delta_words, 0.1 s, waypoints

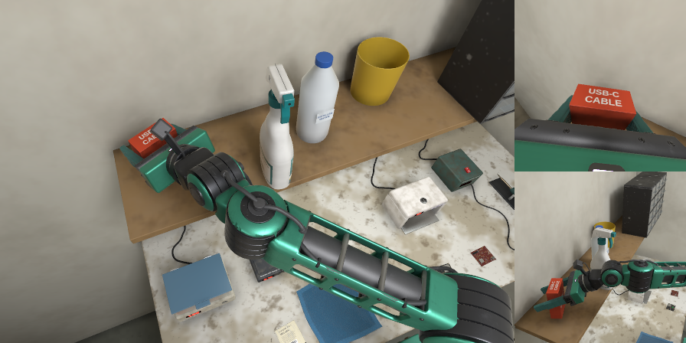R -244 539 441, -64 42 65, 71 1 70, 80. Camera 1917, -2 83 55, 100 2 0

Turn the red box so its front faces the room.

R right 6 away 4 cw 11 close 1
